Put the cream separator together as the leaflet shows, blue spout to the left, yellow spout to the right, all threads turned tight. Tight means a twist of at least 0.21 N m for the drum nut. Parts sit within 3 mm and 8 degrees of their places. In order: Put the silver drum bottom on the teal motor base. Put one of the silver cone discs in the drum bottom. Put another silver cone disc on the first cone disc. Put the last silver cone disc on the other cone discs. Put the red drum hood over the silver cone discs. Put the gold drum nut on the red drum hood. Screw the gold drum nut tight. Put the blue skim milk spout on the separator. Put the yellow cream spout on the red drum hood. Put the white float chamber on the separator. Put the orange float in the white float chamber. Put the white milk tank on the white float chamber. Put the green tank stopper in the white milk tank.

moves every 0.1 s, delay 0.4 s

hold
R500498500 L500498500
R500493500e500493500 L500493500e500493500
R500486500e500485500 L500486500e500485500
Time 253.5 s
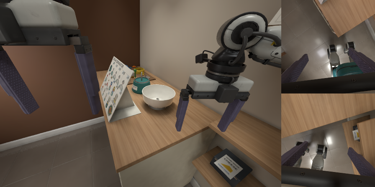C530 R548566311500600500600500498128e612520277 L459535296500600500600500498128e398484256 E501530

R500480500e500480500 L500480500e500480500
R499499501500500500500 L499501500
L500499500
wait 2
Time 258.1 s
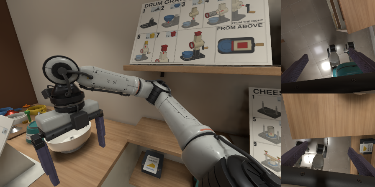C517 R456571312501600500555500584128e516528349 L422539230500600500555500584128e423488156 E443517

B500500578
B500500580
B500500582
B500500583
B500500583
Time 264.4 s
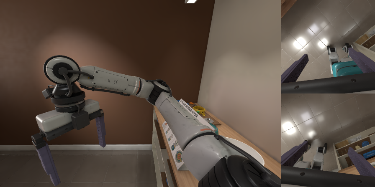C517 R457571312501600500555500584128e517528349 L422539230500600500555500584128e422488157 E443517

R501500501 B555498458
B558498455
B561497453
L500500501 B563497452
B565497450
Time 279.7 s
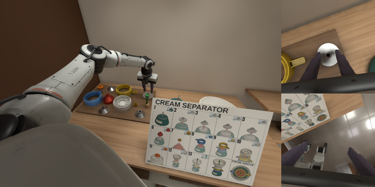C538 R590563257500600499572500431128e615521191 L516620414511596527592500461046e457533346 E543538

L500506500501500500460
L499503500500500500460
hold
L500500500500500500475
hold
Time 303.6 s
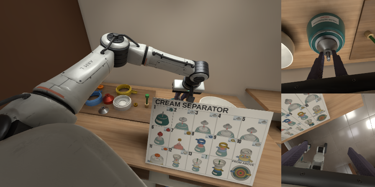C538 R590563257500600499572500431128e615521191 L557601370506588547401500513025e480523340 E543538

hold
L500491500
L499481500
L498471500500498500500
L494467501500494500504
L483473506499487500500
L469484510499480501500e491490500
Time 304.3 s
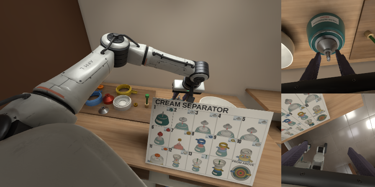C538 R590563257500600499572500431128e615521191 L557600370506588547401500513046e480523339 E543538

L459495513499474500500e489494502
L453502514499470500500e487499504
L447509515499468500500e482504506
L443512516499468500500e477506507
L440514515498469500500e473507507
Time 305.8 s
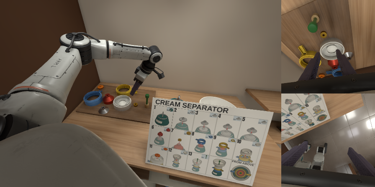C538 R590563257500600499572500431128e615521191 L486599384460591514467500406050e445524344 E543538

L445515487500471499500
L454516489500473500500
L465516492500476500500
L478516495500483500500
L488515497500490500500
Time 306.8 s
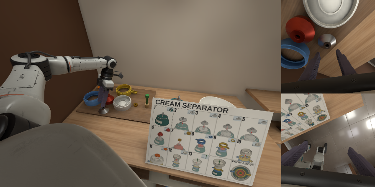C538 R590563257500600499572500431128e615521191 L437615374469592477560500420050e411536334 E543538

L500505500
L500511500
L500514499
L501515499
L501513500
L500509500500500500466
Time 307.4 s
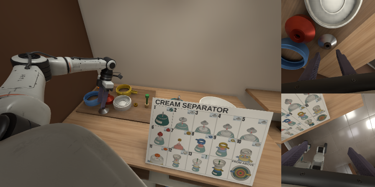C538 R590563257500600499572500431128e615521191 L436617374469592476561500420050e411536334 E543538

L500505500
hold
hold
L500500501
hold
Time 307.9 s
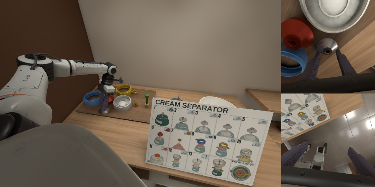C538 R590563257500600499572500431128e615521191 L436624374469592476561500420050e413537335 E543538

L500500500
hold
hold
L500491500500501500500
L500481500500503500500
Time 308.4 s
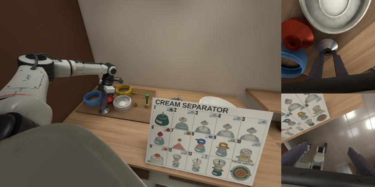C538 R590563257500600499572500431128e615521191 L436624374469592476561500420027e413537335 E543538

L502470501500509500500
L506461502500514500500
L512458504500517500500
L517461505500518501500
L523467506500518501500e513487507
L528473507499518500500e517486509
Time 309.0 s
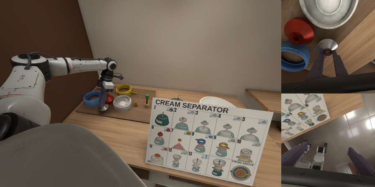C538 R590563257500600499572500431128e615521191 L437614375467592480552500415027e411537334 E543538

L533478508499518500500e521486510
L537483509500517500500
L542486510500517500500
L547490510500518500500
L550493509501518500500
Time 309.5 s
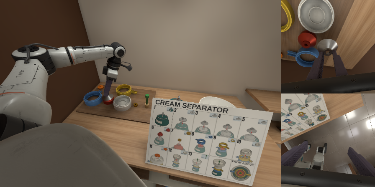C538 R590563257500600499572500431128e615521191 L449596378462592492520500402027e415531336 E543538

L552493508501518500500e539488508
L552493506500518499500
L552493504500518499500
L552494501500518499500
L552494499501518500500
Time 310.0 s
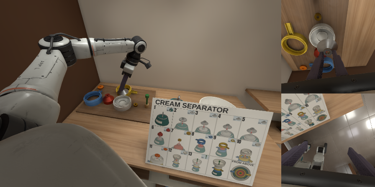C538 R590563257500600499572500431128e615521191 L474590383461592505487500401027e433525342 E543538

L552494496501518500500
L552494494500518499500e536492495
L552494491500518499500
L551493489501518500500
L551494487500518500500
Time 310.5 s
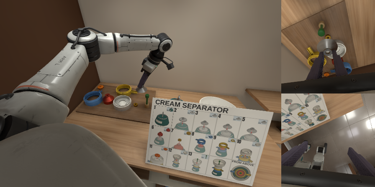C538 R590563257500600499572500431128e615521191 L503586383465592518454500411027e455521344 E543538

L551494486500518499500
L549494486500518499500
L547495486500518500500e531496485
L541499488500516500500
L533503490501514499500
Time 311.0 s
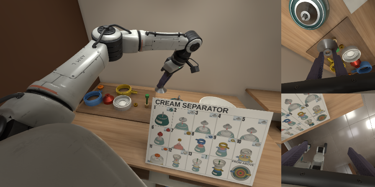C538 R590563257500600499572500431128e615521191 L532583377473592528426499432027e475519340 E543538

L522508494501511499500
L513511497500508499500
L506508499
L502502499500501500500
hold
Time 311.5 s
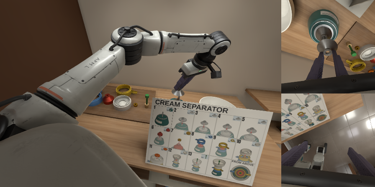C538 R590564257500600499572500431128e615521191 L554582371483592536409500458027e491519333 E543538

hold
L499506501
L498513501
L498518500
L500519500
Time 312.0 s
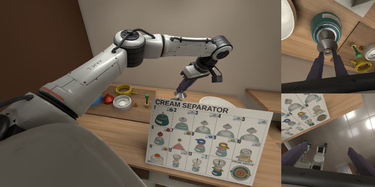C538 R590563257500600499572500431128e615521191 L556585370485592536407500462027e492520333 E543538

L500519500
L500518500
L500515500
L500511500500500500519
L500505500
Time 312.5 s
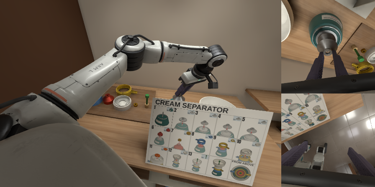C538 R590563257500600499572500431128e615521191 L556593370485592536407500462027e492524334 E543538

L500502500
hold
hold
hold
hold
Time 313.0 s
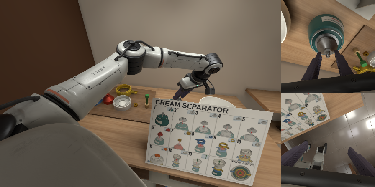C538 R590563257500600499572500431128e615521191 L556599370485592536407500462046e492527334 E543538

hold
L500491500
L499481500e501487498
L497473500499497500500
L492470501499494500512
L480477505499490500500
L468487508499486500500
L462495509499483499500
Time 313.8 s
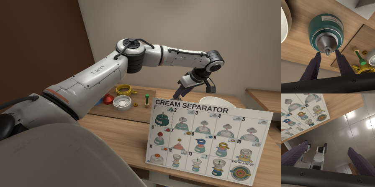C538 R590563257500600499572500431128e615521191 L556595370485592536408500462046e492525334 E543538

L460500509499482499500
L456505510499482500500e470499511
L452507512499482500500e467500511
L449508512499482500500e463502510
L448509512499482500500
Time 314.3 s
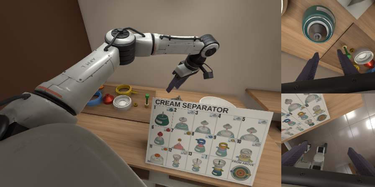C538 R590563257500600499572500431128e615521191 L541585374478593530420500440058e481520338 E543538

L448510512499482499500
L448510512499482499500
L449509512499482500500
L449509512499482500500e466505500
L449509512500483499500e465503498
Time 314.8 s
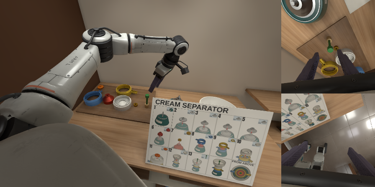C538 R590563257500600499572500431128e615521191 L517589380471593521442500419058e464521343 E543538

L449509512500483499500
L449509512500482499500
L449509513500482500500
L450509513500482500500
L450510512500482499500
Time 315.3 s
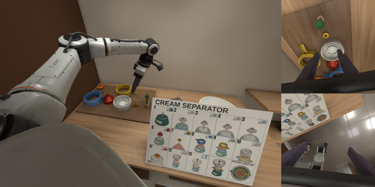C538 R590563257500600499572500431128e615521191 L488594387468594509473500404058e444524344 E543538

L451510512500483499500
L453510511500483499500
L460511510501483500500e490502496
L468513508501485500500e495503499
L480514505501490500500
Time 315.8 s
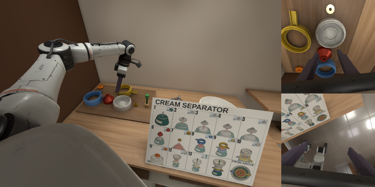C538 R590563257500600499572500431128e615521191 L460599394469595498507500400058e428530342 E543538

L488515503500494500500
L495509502500497500500
hold
hold
hold
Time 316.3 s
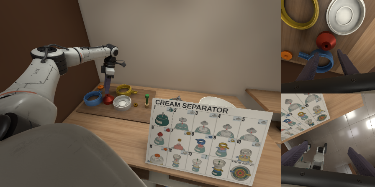C538 R590564257500600499572500431128e615521191 L440607398472596490535500406058e423533340 E543538

L500505500
L500511499
L500515499
L500516500
L500513500
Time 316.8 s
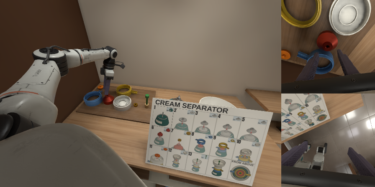C538 R590564257500600499572500431128e615521191 L439609399473596489538500407058e423534340 E543538

L500509500501499500466
L500505500
L500502500500500500500
hold
hold
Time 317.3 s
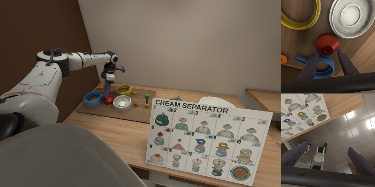C538 R590564257500600499572500431128e615521191 L439616399472595489538500407058e424536341 E543538

hold
hold
hold
L500491500500501500500
L500481500500503500500
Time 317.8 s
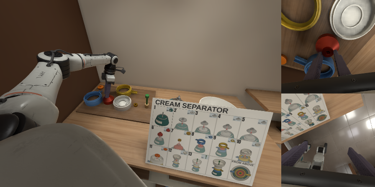C538 R590564257500600499572500431128e615521191 L439617399472596489538500408035e424536341 E543538

L501467500500507500500
L503456500500511500500
L508450499500514500500e495483496
L513450498499516500500
L520453496499517500500
L527458494500518501500
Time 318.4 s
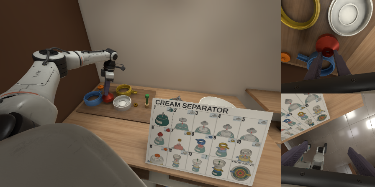C538 R590564257500600499572500431128e615521191 L439609399472596491533501406035e422534340 E543538

L534464492500518501500
L541470490499517500500
L546478490499517500500
L548484489500516500500e522487505
L550490488500515500500e523487504
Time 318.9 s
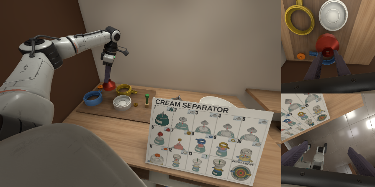C538 R590563257500600499572500431128e615521191 L448583397471596500502501400035e422526338 E543538

L551493488500514499500e526489504
L551496488500514499500
L551496488500514500500
L551496487500514500500
L551496487500513499500
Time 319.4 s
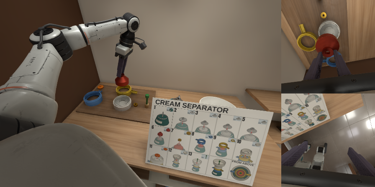C538 R590564257500600499572500431128e615521191 L476571390472595510468500405035e436518341 E543538

L551496488500513499500e536492499
L551496488500514500500e538491496
L552496487500514500500
L552496487500514499500
L551497487500516499500
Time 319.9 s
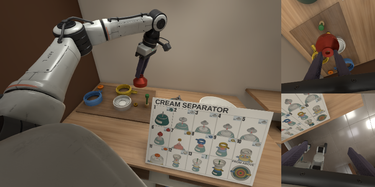C538 R590563257500600499572500431128e615521191 L501569384475595516447500415035e450515343 E543538

L550500488500517500500
L547502489501517500500
L544506490501517499500e529501489
L540512491500515499500e527504489
L535518491500511500500e526510489
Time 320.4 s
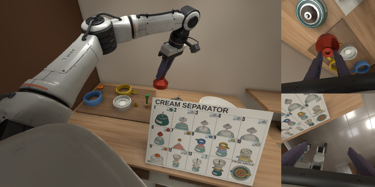C538 R590563257500600499572500431128e615521191 L530567377480596522425500433035e472513339 E543538

L523520494500508500500e515509494
L511517498500506499500e503507501
L503509500500503499500
hold
hold
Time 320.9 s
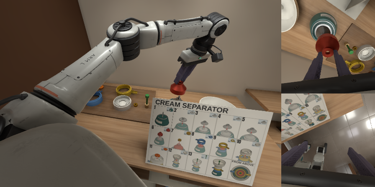C538 R590563257500600499572500431128e615521191 L553573371487596526410499457035e490516332 E543538

hold
L499508500501500500500
L499516500
L500523500
L500525500
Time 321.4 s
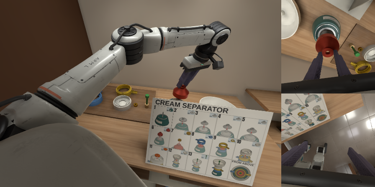C538 R590564257500600499572500431128e615521191 L556578370489596527407500462035e491518333 E543538

L500526499
L500524500
L500520500
L499514500500500500519
L500508500
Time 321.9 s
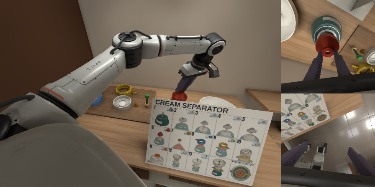C538 R590564257500600499572500431128e615521191 L556587370489595528407500462035e491523334 E543538

hold
hold
hold
hold
hold
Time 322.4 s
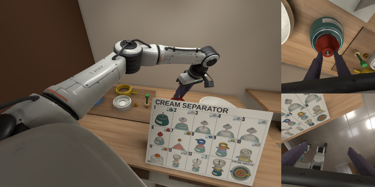C538 R590564257500600499572500431128e615521191 L556597370489595528407500462035e490527335 E543538

hold
L500491500
L499481501500499499500e498488499
L493474505499495499500e496485499
L485473510497491499500
L477483517496487498500
L469496524496483498500
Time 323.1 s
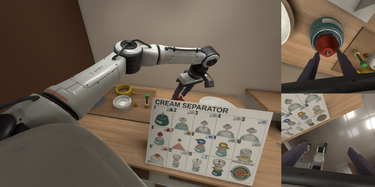C538 R590564257500600499572500431128e615521191 L556594370489595528408500462054e490525335 E543538

L461505528496483498500
L457509529496483497500
L454512525496483497500e466504512
L451513519497483497500
L449512511497484496500
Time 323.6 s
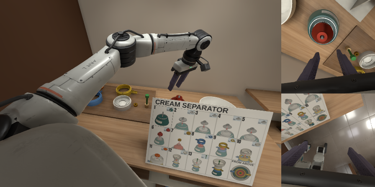C538 R590563257500600499572500431128e615521191 L546585378487597521417501445054e485523337 E543538

L447512504497484496500
L447514498497483496500
L450518494497483496500
L458527493497483496500e456510497
L466535494497483496500
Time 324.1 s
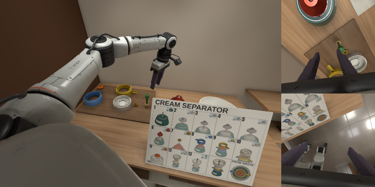C538 R590564257500600499572500431128e615521191 L520592390489599510439501421054e463526344 E543538

L477541495498483496500
L486542497499484496500
L494534499499488497500
L499523499499493498500
L500512499
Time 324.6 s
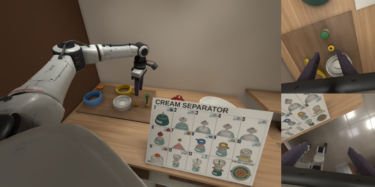C538 R590563257500600499572500431128e615521191 L494607387496600502471500404054e434533344 E543538

L500503500500499499500
hold
L500500500
L500501500
L500506501
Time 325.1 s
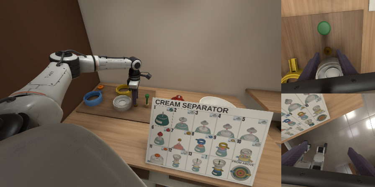C538 R590563257500600499572500431128e615521191 L492620386500600500486500401054e432538343 E543538

L500512501
L501517501
L500518500e504502502
L500514500
L500509500500501500464
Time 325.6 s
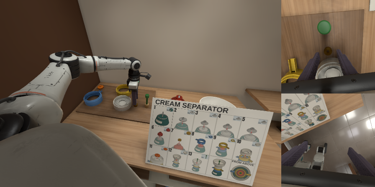C538 R590563257500600499572500431128e615521191 L492621387500600500487500401054e432538343 E543538

L500506500
hold
L500501500
hold
hold
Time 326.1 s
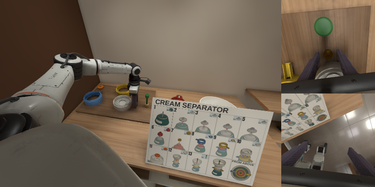C538 R590563257500600499572500431128e615521191 L492629387500600500486500401054e434540344 E543538

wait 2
L500491500500498500500
L500479500500495500500
L502463500500488500500
L505451498500480501500
L511444497500473501500
